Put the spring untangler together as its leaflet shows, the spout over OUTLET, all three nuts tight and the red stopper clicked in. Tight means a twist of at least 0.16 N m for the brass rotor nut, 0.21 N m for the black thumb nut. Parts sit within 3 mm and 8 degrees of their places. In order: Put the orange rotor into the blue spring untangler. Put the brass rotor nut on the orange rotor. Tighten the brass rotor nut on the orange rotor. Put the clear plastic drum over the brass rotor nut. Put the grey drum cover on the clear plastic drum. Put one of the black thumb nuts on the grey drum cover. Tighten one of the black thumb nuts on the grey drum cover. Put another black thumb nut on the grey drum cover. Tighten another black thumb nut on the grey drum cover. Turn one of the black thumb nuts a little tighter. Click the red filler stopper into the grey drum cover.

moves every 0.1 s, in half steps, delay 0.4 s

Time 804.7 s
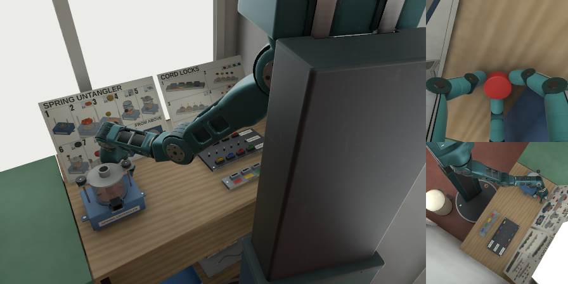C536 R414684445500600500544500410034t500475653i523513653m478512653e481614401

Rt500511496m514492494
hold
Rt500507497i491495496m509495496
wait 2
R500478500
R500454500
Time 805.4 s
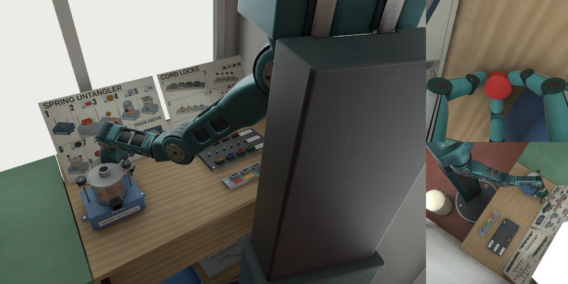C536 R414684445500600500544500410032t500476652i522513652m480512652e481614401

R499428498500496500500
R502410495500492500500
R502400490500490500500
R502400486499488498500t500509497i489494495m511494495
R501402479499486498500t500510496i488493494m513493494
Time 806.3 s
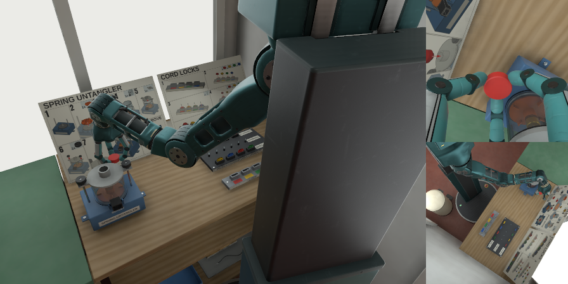C536 R414655442499600500552501415032t500476652i522513652m480512652e482615400

R509466425499490498500
R510484418499490498500
R509496421500490500500
R506508442500492500500t500508497i489494496m511494495
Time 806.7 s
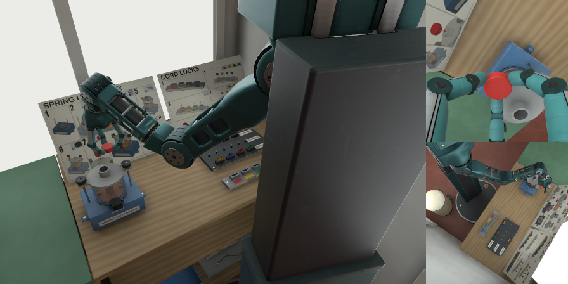C536 R415639432500600500560501420032t500476652i522513652m480512652e480614397

R503518465t500507497i491494496m510495495
R501518484i491495497m509495496
R501516493497500499500
Rt500507498
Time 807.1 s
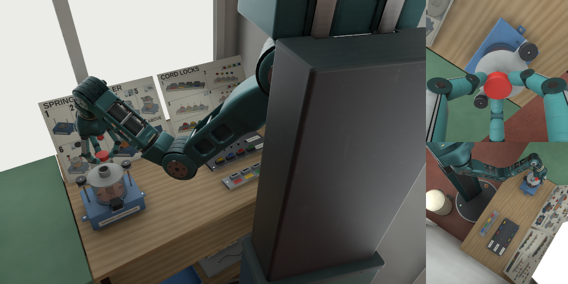C536 R417638416500600501565501424032t500476652i522513652m480512652e481618389

hold
hold
R498500501
R498504501
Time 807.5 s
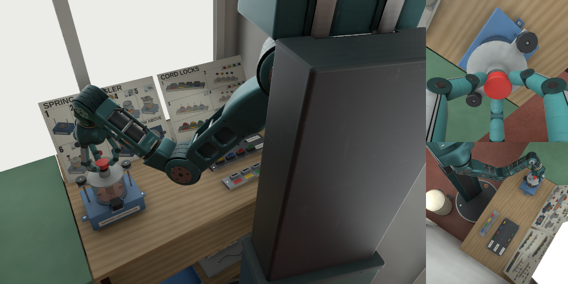C536 R417641414500600500565500424032t500476652i522513652m480512652e483619388

R498508501
R500512500
R499512498501500502500
R500512500
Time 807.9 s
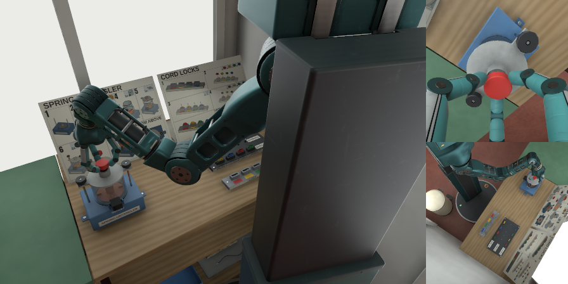C536 R417641414500600500565500424032t500476652i522513652m480512652e483619388

R500510500
hold
R500504500t500507497i490494496m510495496
Rt500509496i489493495m511494495
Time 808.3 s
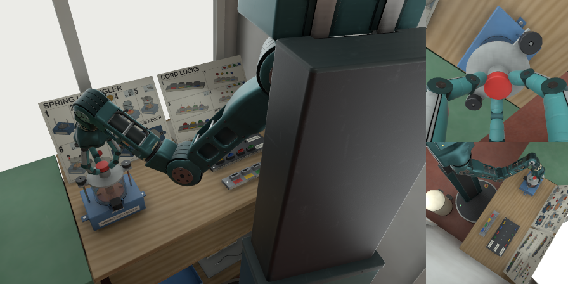C536 R417643414500600500565500424032t500476652i522513652m480512652e484620388

Rt500510496i487492494m513493494
Ri487492494m513493494
R500504500t500515493i481489490m519490490
R500508500t500522489i473484484m527485483
R500510500i472484483m528484483
R500514500
R500518500
R500524500
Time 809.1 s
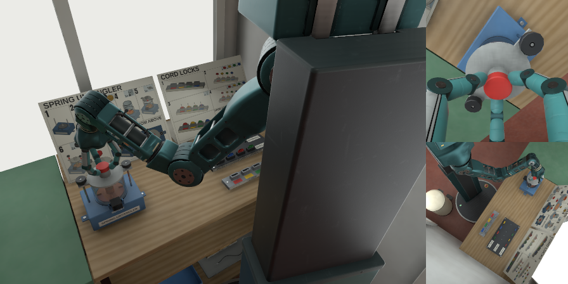C536 R417644414499600500565501424031t500477652i522513651m480511652e484620388

R500526500
R500530500
hold
R500528500
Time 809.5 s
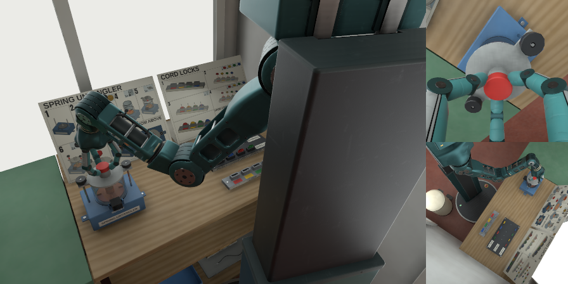C536 R417644414498600501565502424030t500478651i522513651m480511651e484620388

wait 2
R500522500
R500514500
R500508500
R500502500
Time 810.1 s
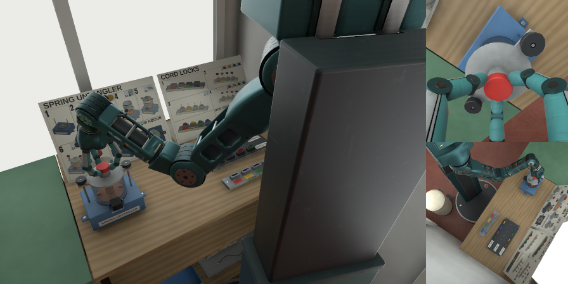C536 R417645414498600501565502424030t500478651i522513651m480511651e485620388

R500498500
R500496500
Rt500519491i475486487m525486485
Rt500515493i480489490m520488489
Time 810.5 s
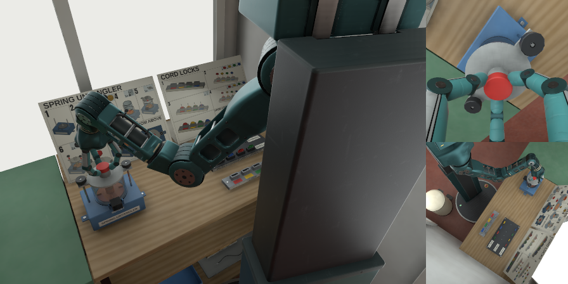C536 R417644414499600500565501424030t500477651i522513651m480511651e484620388

Rt500517492i478487488m523487487
Rt500520491i475485486m525485485
Rt500522489i472484483m528484482
hold
hold
R500494500
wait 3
R500494500
hold
hold
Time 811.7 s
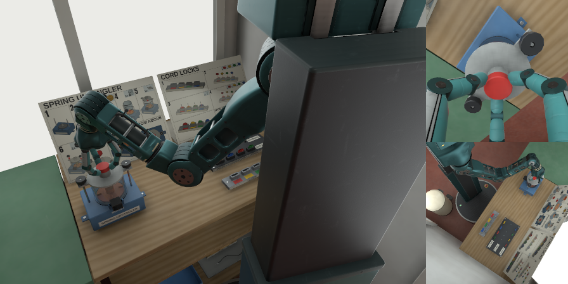C536 R417644414500600500565500424031t500477651i522513651m480511652e484620388

R502500499
hold
hold
hold
R500500500
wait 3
R500498500t500516493i480488489m520488489
R500496500t500505499i494496498m506496498
R500492500t500499500i501500500m499500500
Rt500499500
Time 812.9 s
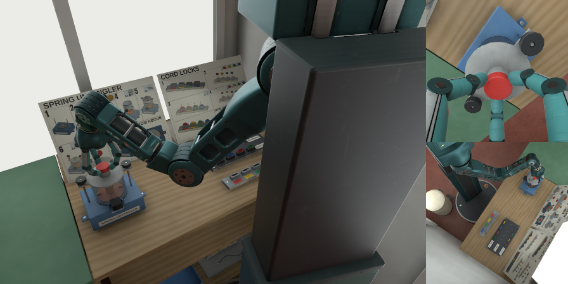C536 R417644414500600500565500424031t500477652i522513651m480511652e484620388

Rt500498499i501501499m499501499
Rt500498499i501501499m498501499
Rt500493500i505503500m493504500
Rt500490501i508505501m491505501
Ri507504501
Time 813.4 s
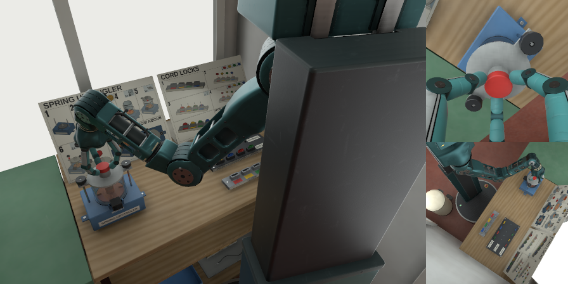C536 R417643414499600500565501424035t500475652i524514652m479512652e484620388

Ri503502501
Rt500498500m498501500
hold
Rt500499500m499501500
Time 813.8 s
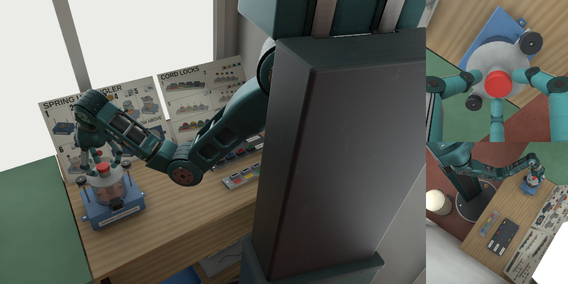C536 R417643414499600500565501424052t500466652i531518652m471517652e484620388

hold
R500496500
R500478500
R502458499
R505440497
R514432496
R523440493
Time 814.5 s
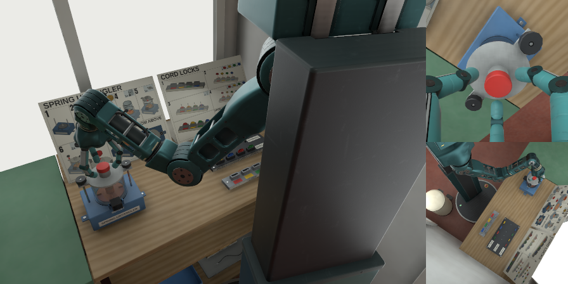C536 R417642414499600500565500424056t500464652i531518653m469518652e483619388

R529454491
R529470491
R521482492
R512494497
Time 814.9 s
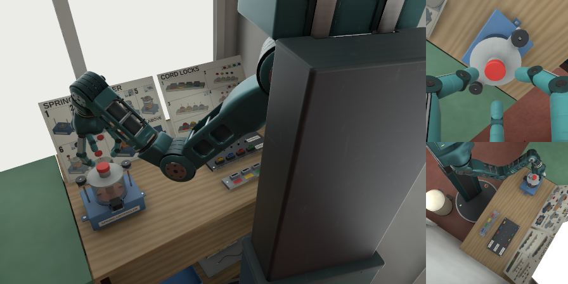C536 R419629413499600500565501424056t500464652i531518653m469518652e479616389

hold
hold
hold
hold
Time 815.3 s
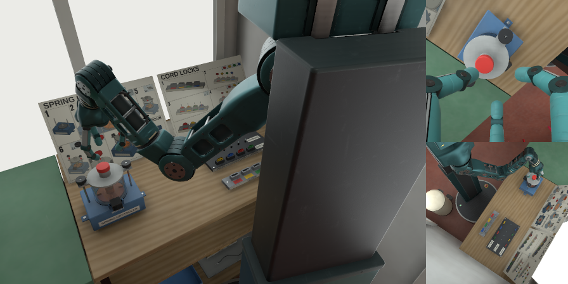C536 R424624411499600500565501424056t500464652i531518653m469518652e479616388

hold
hold
hold
hold
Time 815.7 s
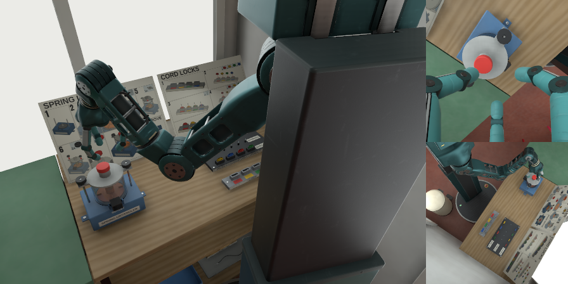C536 R424625411499600500565500424056t500464652i531518653m469518652e479616388

hold
hold
hold
hold
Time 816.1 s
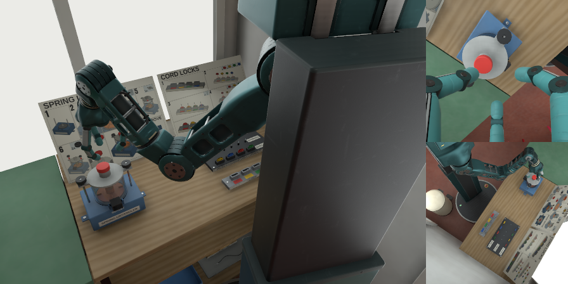C536 R424625411499600500565500424056t500464652i531518653m469518652e479616388

hold
hold
hold
hold
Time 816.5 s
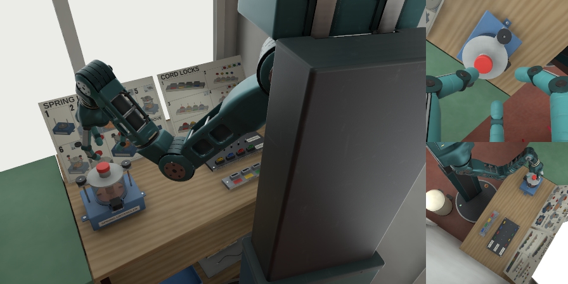C536 R424625411499600500565500424056t500464652i531518653m469518652e479616388

done
